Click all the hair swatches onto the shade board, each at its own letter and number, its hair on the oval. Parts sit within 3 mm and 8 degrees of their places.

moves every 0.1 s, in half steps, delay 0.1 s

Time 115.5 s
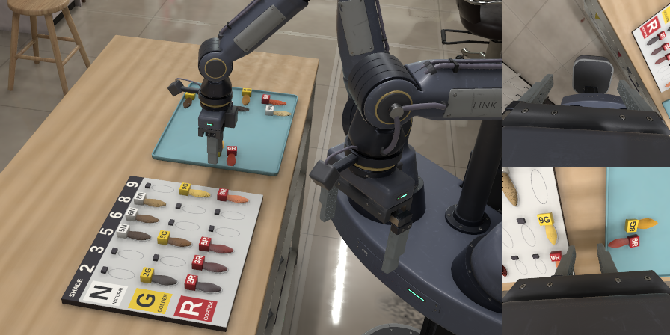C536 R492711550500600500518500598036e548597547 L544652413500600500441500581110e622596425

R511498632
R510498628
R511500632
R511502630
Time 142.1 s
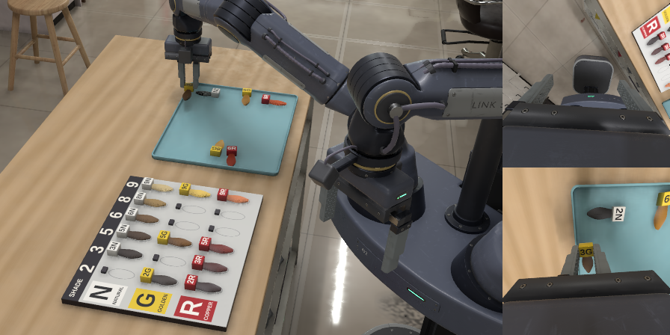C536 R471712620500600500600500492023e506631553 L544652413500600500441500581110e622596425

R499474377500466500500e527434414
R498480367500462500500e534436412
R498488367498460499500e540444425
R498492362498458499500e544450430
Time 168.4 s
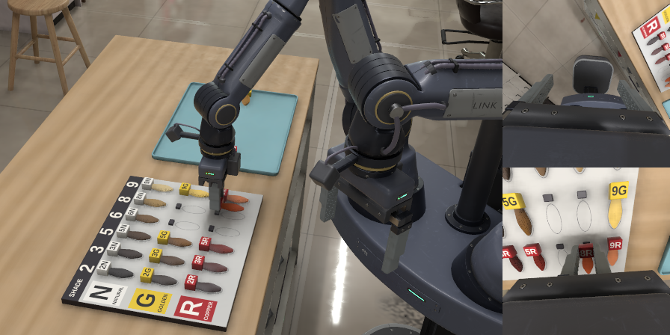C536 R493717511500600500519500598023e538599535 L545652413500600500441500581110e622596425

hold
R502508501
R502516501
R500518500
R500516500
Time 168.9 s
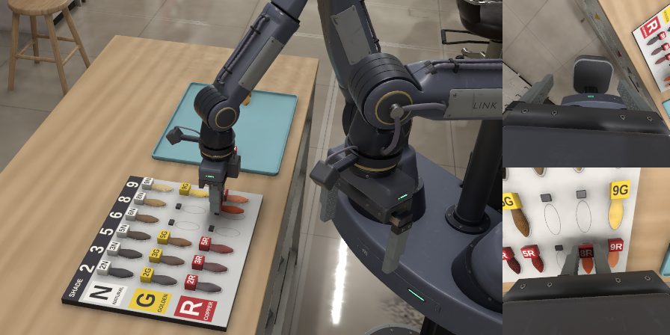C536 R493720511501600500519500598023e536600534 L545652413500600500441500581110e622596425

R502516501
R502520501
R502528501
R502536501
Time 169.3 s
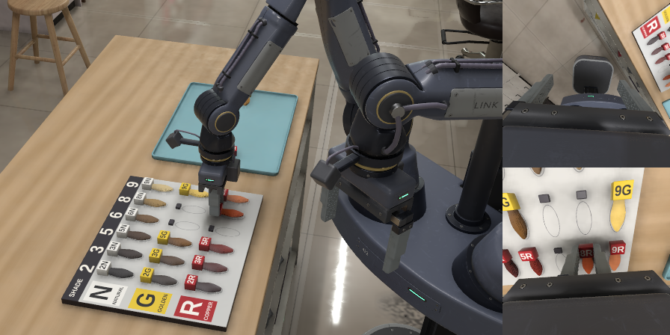C536 R493721510500600500519500598023e535600533 L545652413500600500441500581110e622596425

hold
R502534501500500500500
R502518501
hold
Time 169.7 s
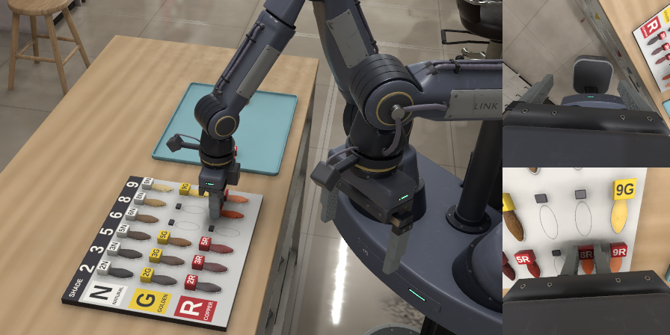C536 R493723511500600500519500598023e534601532 L545652413500600500441500581110e622596425

hold
R502508501
R502498501
R502494501
hold
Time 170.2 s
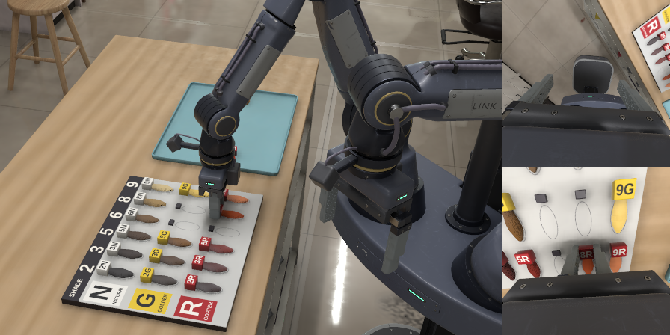C536 R493723511500600500519500598023e535601532 L544652413501600500441500581110e622596425

hold
hold
R502494501500500500513
hold
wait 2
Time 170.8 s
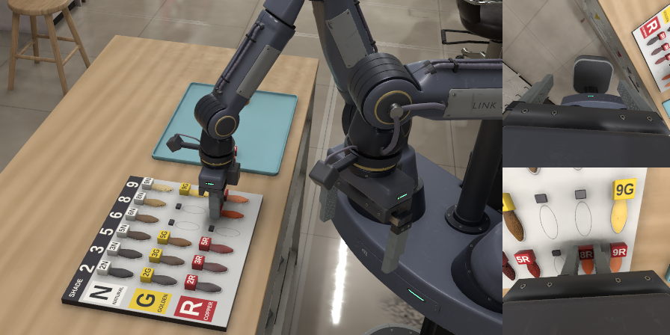C536 R493723511500600500519500598024e534601532 L544652413500600500441500581110e622596425

hold
hold
hold
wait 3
R502486501
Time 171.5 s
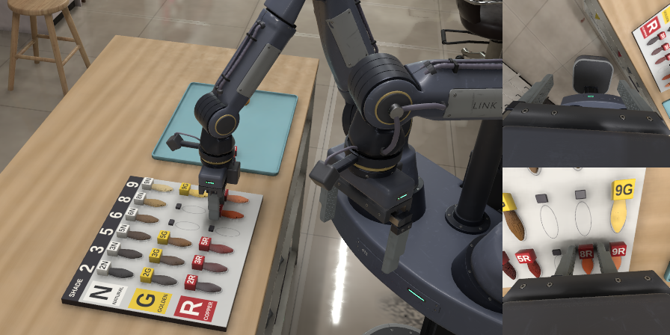C536 R493723511500600500519500598036e535601532 L545652413500600500441500581110e622596425

R501472503
R503466511500504500500
R504468525500508500500
R509470549500516500500
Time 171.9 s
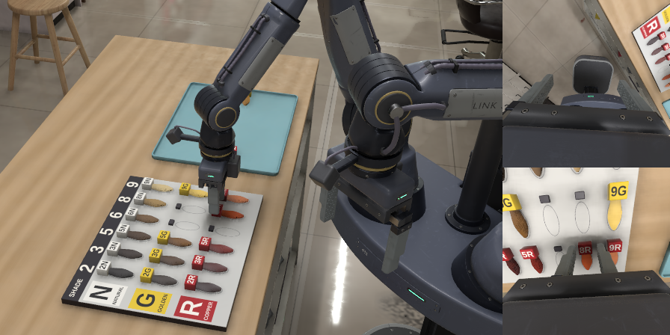C536 R494717512500600500521500598036e540599537 L545652413500600500441500581110e622596425

R511474575500526500500
R514478602500534500500
R517480626500540500500
R518484635500544500500
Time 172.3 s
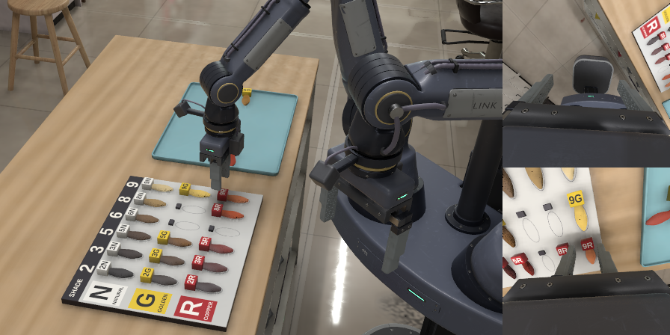C536 R496712530500600500540500592036e549597549 L544652413500600500441500581110e622596425

R518492635502544501500
R517496639502546501500
R519498639500546500500
R519498639500546500500
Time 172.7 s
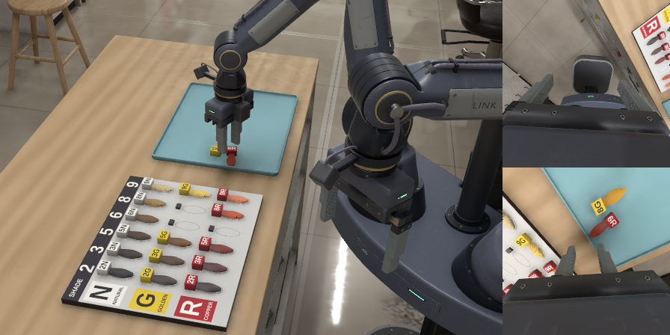C536 R499710559500600499568501573036e555597553 L544652413500600500441500581110e622596425

R518498637503546499500
R518500637503546499500
R518500641502546501500
R517502639502544501500
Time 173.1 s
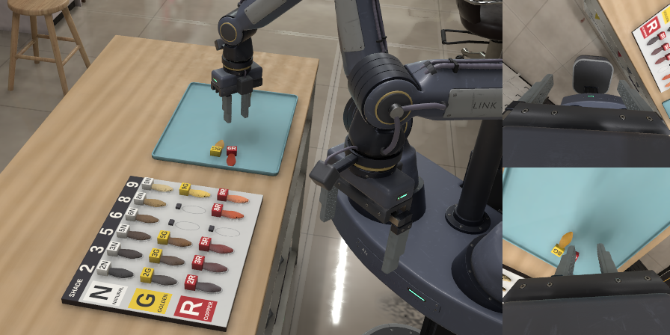C536 R503710589501600499589500546036e544599551 L544652413500600500441500581110e622596425

R519506639502546501500
R518510635500544500500
R518514628500542500500
R515516613502536501500
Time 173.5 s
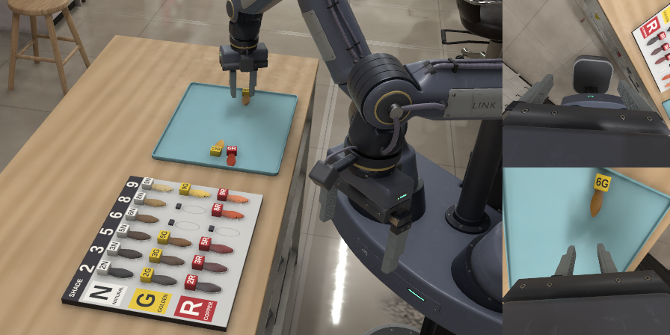C536 R506712618501600499599500514036e526612559 L544652413500600500441500581110e622596425

R513516587502528501500
R510510558502520501500
R509508537502514501500
R505502516
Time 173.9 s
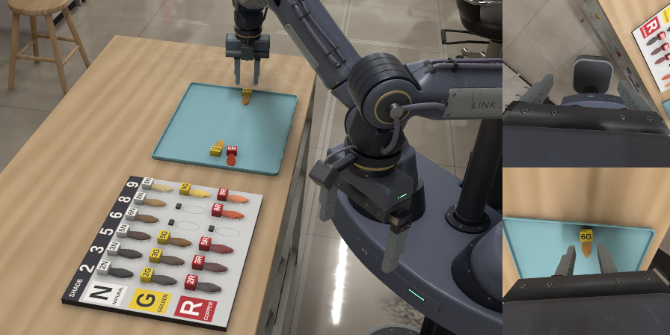C536 R508715635501600500600499495036e521621567 L544652413500600500441500581110e622596425

hold
hold
hold
R503512499500502500500
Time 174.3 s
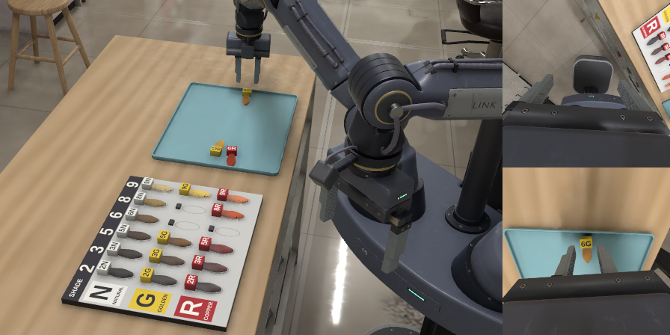C536 R509716636500600500600500494036e521621568 L544652413500600500441500581110e622596425

R503526499500504500500
R503532499500504500500
R503528499
R503518499
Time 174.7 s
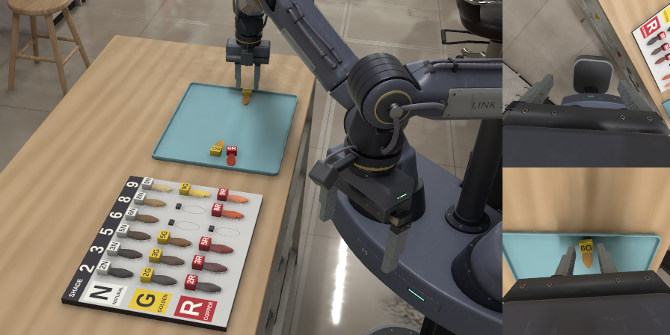C536 R509722636501600500600499491036e519624569 L544652413500600500441500581110e622596425

R503512499
hold
R502500501
hold
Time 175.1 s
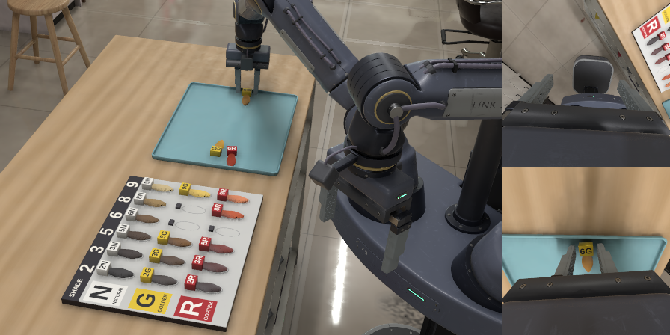C536 R509724636501600500600499491036e518625569 L544652413500600500441500581110e622596425

R503498499499500502464
R503498499
hold
hold
hold
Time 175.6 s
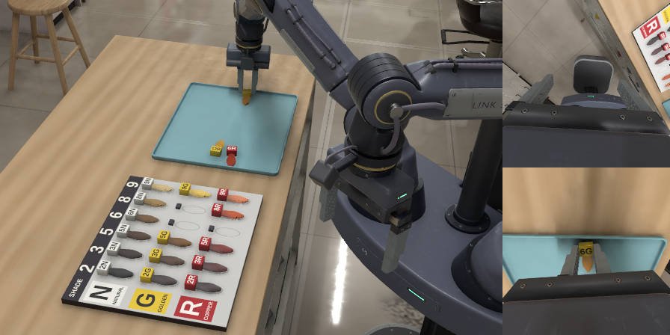C536 R509724636500600500600500491023e519625570 L544652413500600500441500581110e622596425

hold
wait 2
R502482501
R503464499
R499458489500498500500
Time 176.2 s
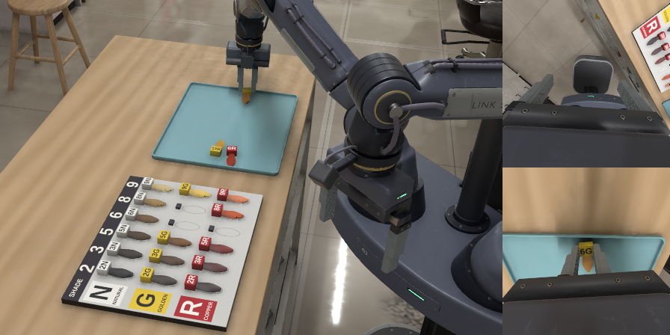C536 R509720636500600500600500492023e520623569 L544652413500600500441500581110e622596425

R496460473500492500500
R489462450500484500500
R484464429500478500500
R475470403500470500500
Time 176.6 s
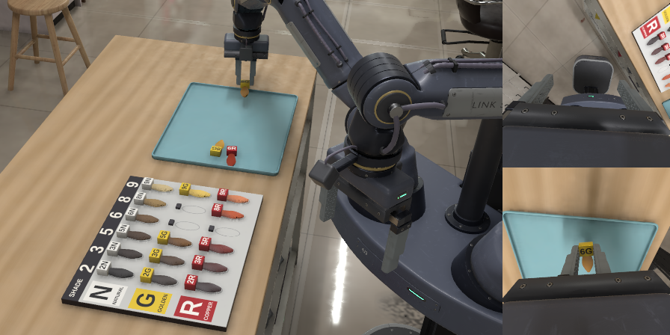C536 R506712627500600500600500502023e524614561 L544652413500600500441500581110e622596425

R468474382500464500500
R467480371498460499500
R468488369498460499500e556458460
R464494368500458500500
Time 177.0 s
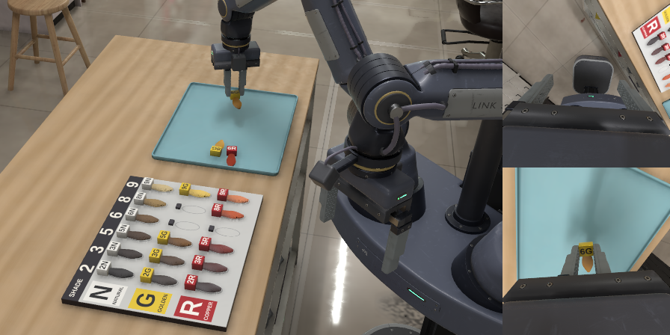C536 R499708600500600500595500530023e537602550 L544652413500600500441500581110e622596425

R464498368500458500500
R465498366498458499500
R465498366498458499500
R465498366500458500500
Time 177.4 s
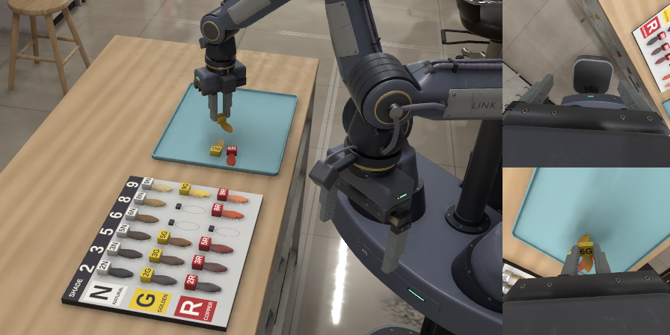C536 R491708572500600500581499558023e544598547 L544652413500600500441500581110e622596425

R466498368500460500500
R467498367498460499500
R467498371497460501500
R465498370499458502500
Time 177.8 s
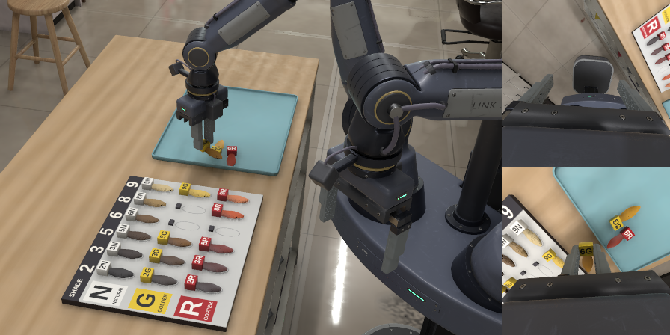C536 R483708544500600500560499580023e542598541 L544652413500600500441500581110e622596425

R465498366499458502500
R466502368498458499500
R470510376498462499500
R474518396500468500500
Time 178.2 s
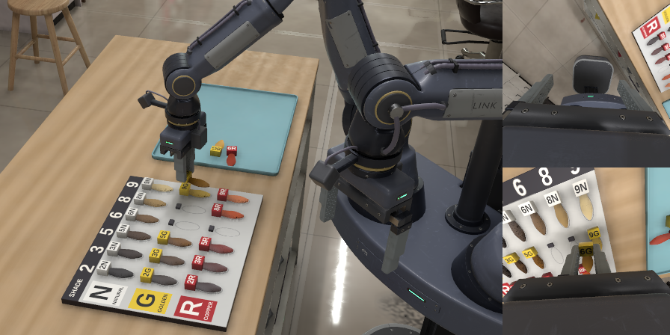C536 R475709516501600501534499594023e534601529 L544652413500600500441500581110e622596425

R477522416499474502500
R485524444497482501500
R492524468497488501500
R498518487
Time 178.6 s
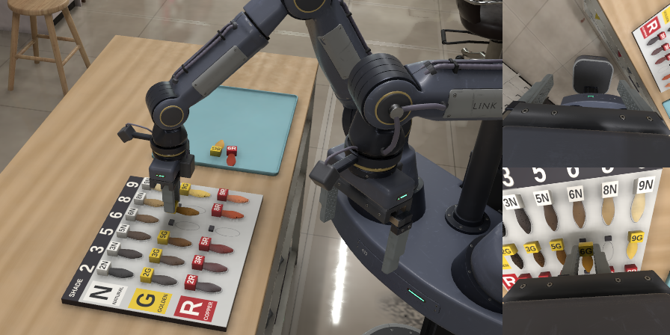C536 R471715502500600500519500598023e528605521 L544652413500600500441500581110e622596425

R501512496
hold
hold
hold
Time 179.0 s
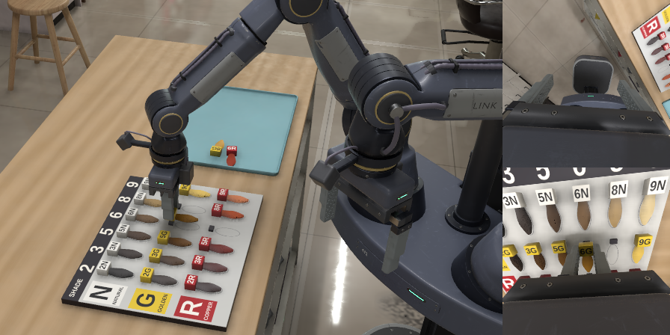C536 R471717502500600500519500598023e527606520 L545652413500600500441500581110e622596425

R502508501
R502516501
R502518501
R501516503
R502516501
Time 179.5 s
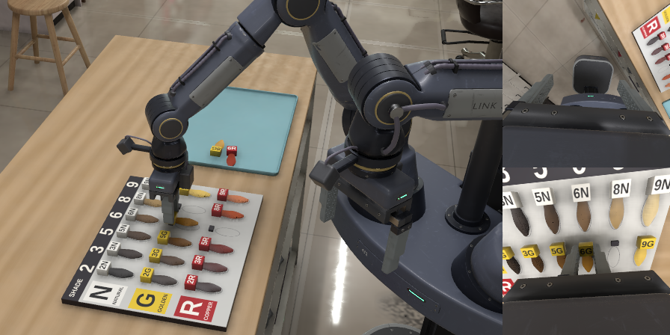C536 R471720502500600500519500598023e525608519 L544652413500600500441500581110e622596425

R502518501
R502520501
R502526501
R502528501
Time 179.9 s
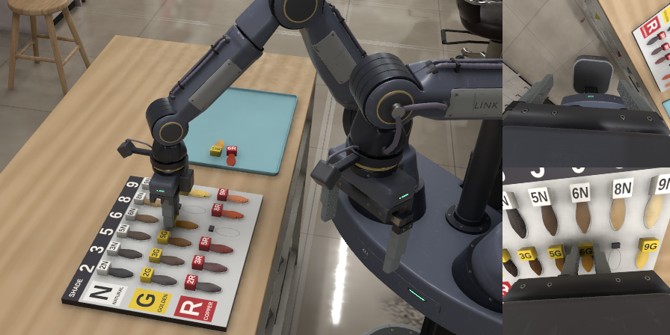C536 R471721502500600500519500598023e524608519 L545652413500600500441500581110e622596425

hold
hold
R502512501
R502498501
R502496501
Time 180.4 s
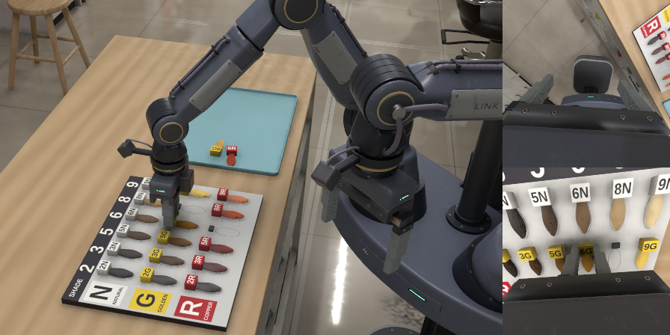C536 R471721502500600500519500598023e525608519 L545652413500600500441500581110e622596425

hold
hold
hold
R502494501500500500513
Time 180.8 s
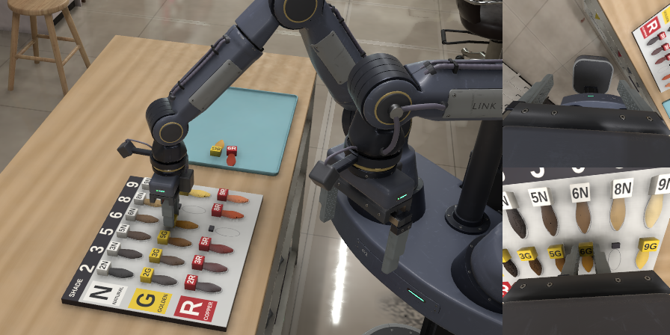C536 R471721502500600500519500598023e525608519 L544652413500600500441500581110e622596425

hold
hold
hold
hold
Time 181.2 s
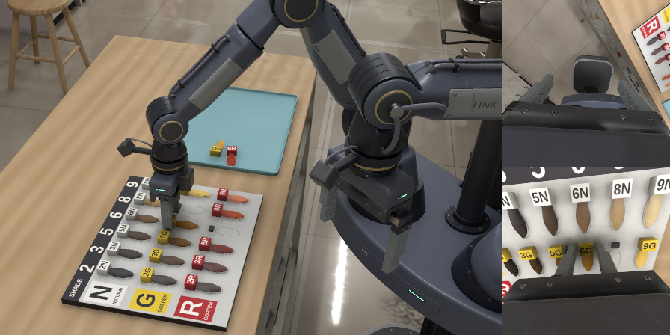C536 R471721502500600500519500598036e525608519 L545652413500600500441500581110e622596425

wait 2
R502488501500500500496
R503478503
R505472510
R511472525
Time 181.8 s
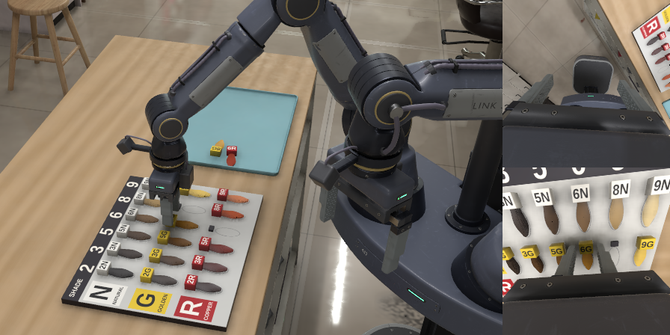C536 R471718502500600500519500598032e527606521 L544652413500600500441500581110e622596425

R517474550
R524476573500502500500
R531480603
R538484620
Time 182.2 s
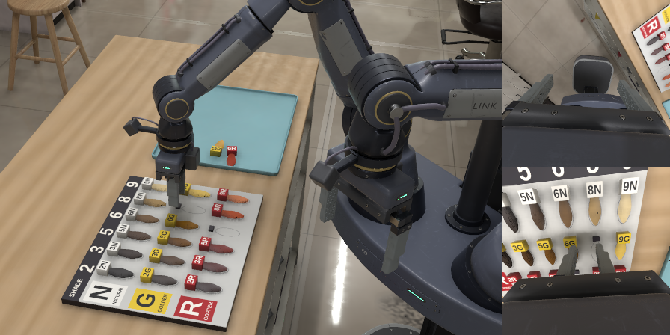C536 R475713514500600500520500598032e534602531 L545652413500600500441500581110e622596425

R542492632501502498500
R544498635
R540506632502502501500
R540512625502502501500
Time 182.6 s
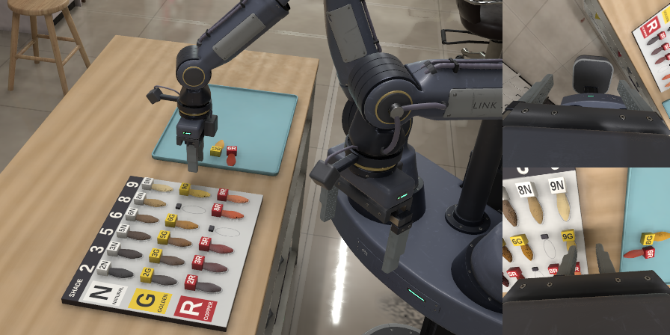C536 R483711542500600500521500598032e541599544 L545652413500600500441500581110e622596425

R537516611
R528516587500502500500
R520512559
R511508535
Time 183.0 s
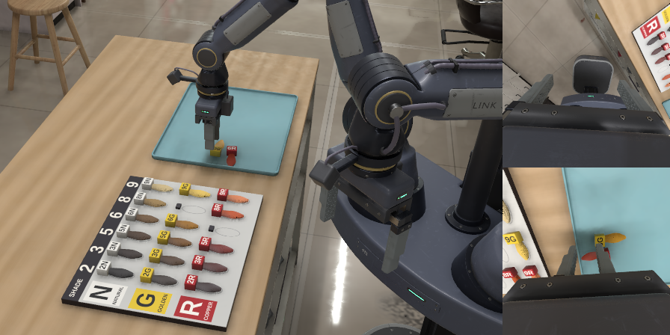C536 R490715564500600499522500598032e542600548 L544652413500600500441500581110e622596425

R505502516
hold
hold
R503498499
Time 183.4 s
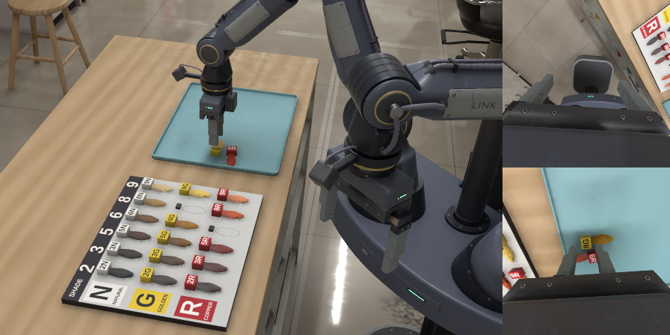C536 R491716567500600500522500598032e541600548 L544652413500600500441500581110e622596425

R503502499
R503512499
R503524499
R502530501500498500500
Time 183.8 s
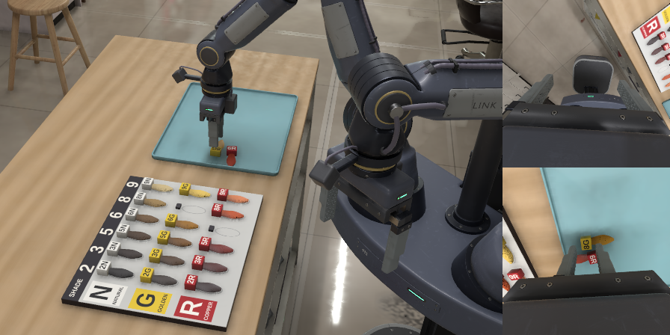C536 R491719567500600500522500598032e539601548 L544652413500600500441500581110e622596425

R502528501
R504520501
R504512499
hold
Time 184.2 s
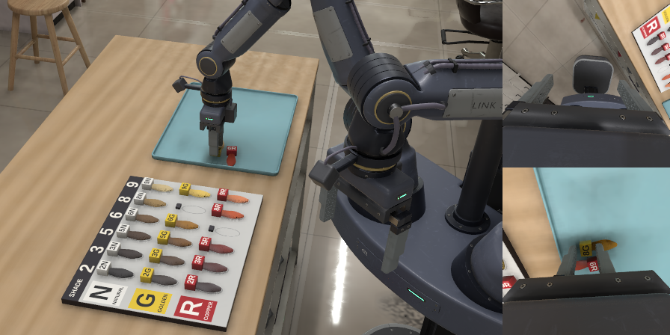C536 R491723567500600500521500598032e535603547 L544652413500600500441500581110e622596425

hold
hold
R502498501500500500468
hold
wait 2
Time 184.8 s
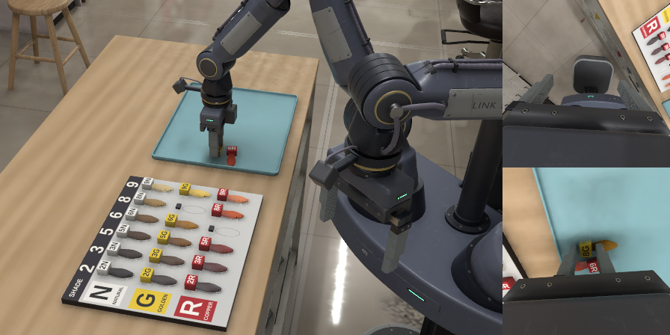C536 R491724567500600500521500598028e534603547 L544652413500600500441500581110e622596425

hold
hold
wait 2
R503482499
R501466498
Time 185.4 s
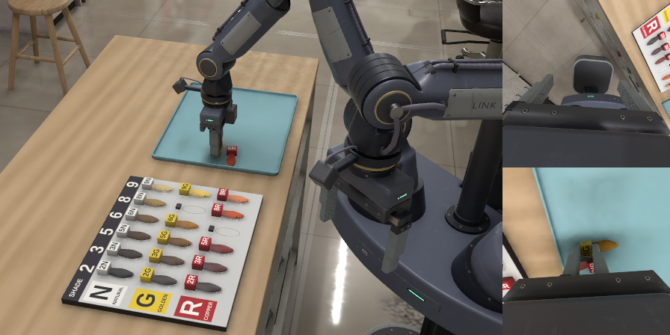C536 R491723567500600500521500598019e536602547 L544652413500600500441500581110e622596425

R500458494500506500500
R497458484500514500500
R492462468500528500500
R487466451500542500500
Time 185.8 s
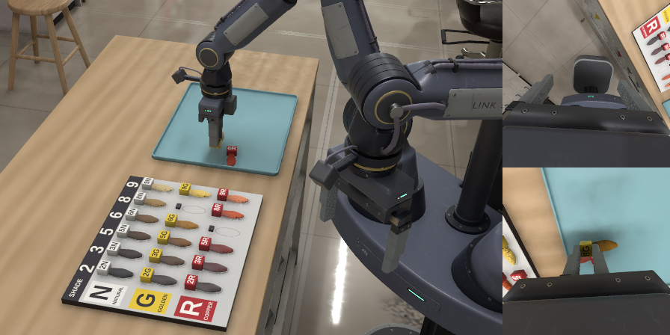C536 R490715564500600500528500596019e542599548 L544652413500600500441500581110e622596425

R480470434500556500500
R476474420500566500500
R474482413500574500500e489498463
R474490413500574500500
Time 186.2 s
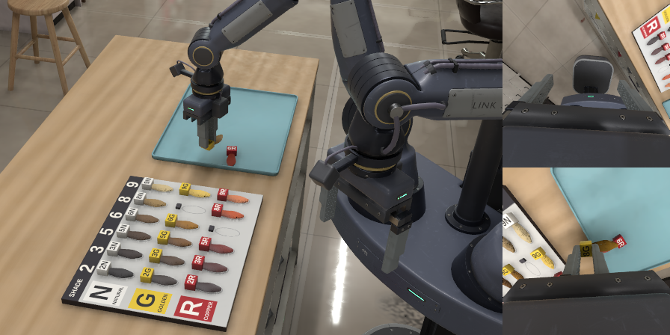C536 R485709550500600500566500575019e543598543 L544652413500600500441500581110e622596425

R473494411500576500500
R471498410499578502500
R472502413499574502500
R475508418500570500500
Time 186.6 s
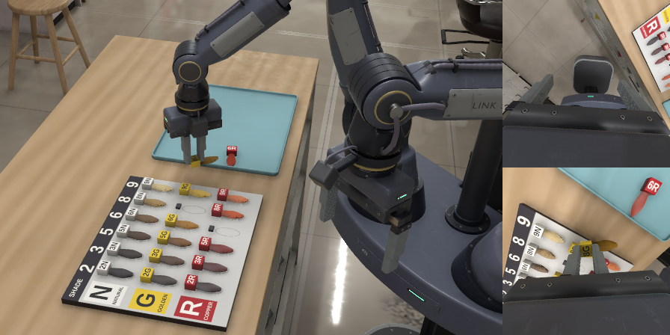C536 R479709531500600500596500529019e538599530 L544652413500600500441500581110e622596425

R478516427500562500500
R485522444499550502500
R491526463497534501500
R495524477497520501500
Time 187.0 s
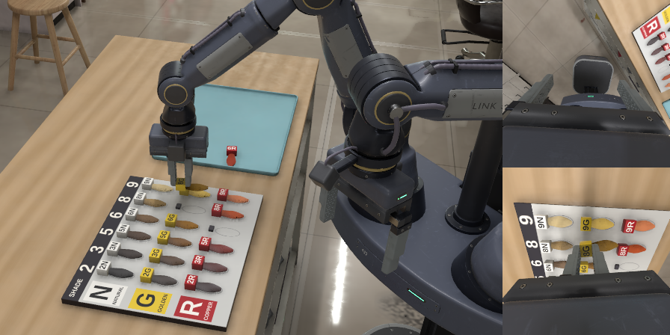C536 R474713516500600500599500487019e533603518 L544652413500600500441500581110e622596425

R497518491499510502500
R501512498
R502506501500500500500
hold
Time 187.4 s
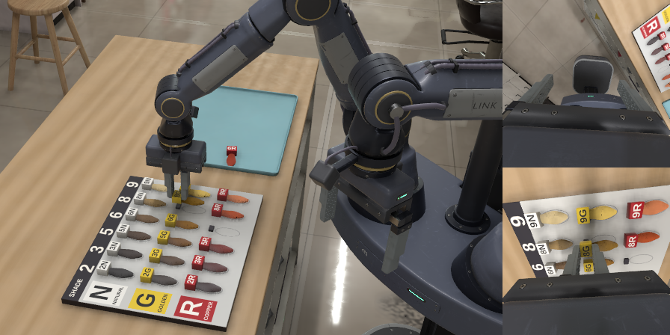C536 R473717514500600500598500481019e531605516 L545652413500600500441500581110e622596425

hold
R502508501
R502516501
R502518501
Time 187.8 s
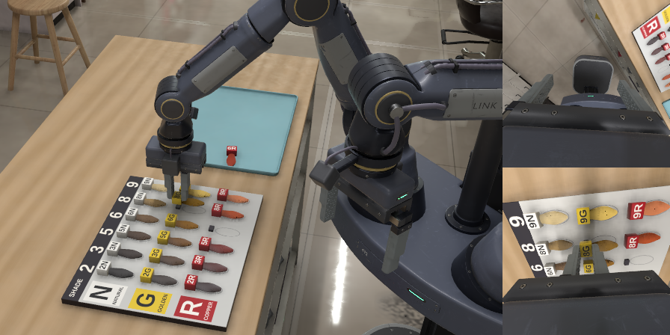C536 R473718514500600500598500481019e530605515 L545652413500600500441500581110e622596425

R502516501
R502516501
R503518499
R503522499
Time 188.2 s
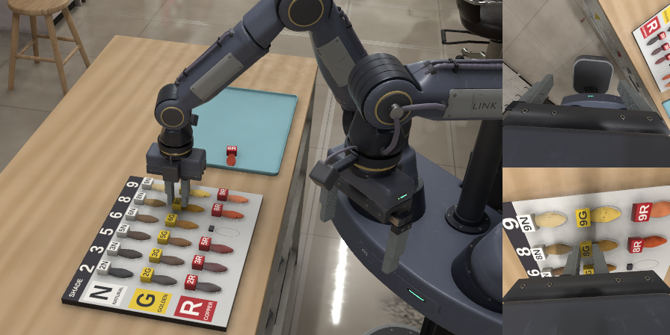C536 R473721514500600500598500481019e528606515 L545652413500600500441500581110e622596425

R502528501
R502528501
hold
hold
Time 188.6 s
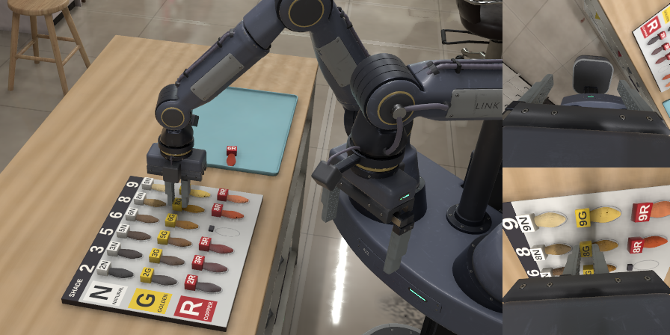C536 R473721514500600500598500481019e528607514 L545652413500600500441500581110e622596425

R502512501
R502498501
R502496501
hold
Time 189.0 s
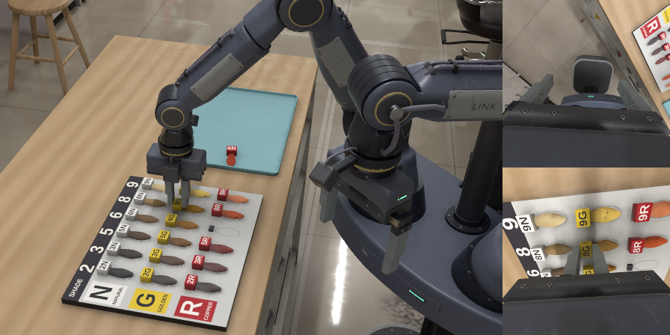C536 R473721514500600500598500481019e529606515 L544652413501600500441500581110e622596425

hold
hold
R502496501500500500513
hold
hold
